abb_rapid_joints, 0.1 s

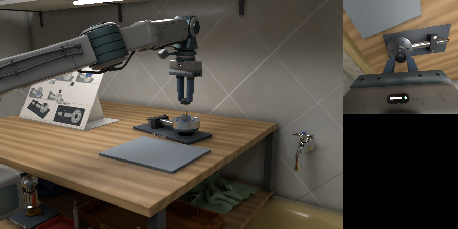R joints 40 74 81 42 108 -96 -160, 712 -229 137, -1 2 -100, 31 95 2, 31. Torso joints 503. Base. Camera -238 -764 329, 83 51 -22, 52 -85 -2
MoveAbsJ [40.0,74.0,81.3,42.0,108.3,-96.4,-159.9], vmax, fine, tool0;
g_MoveTo 30.9;
Set_torso [502.7];
Set_base [0.0,0.0,0.0];

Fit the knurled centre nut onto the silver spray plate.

MoveAbsJ [40.1,74.8,81.1,42.4,107.9,-95.5,-160.5], vmax, fine, tool0;
g_MoveTo 21.8;
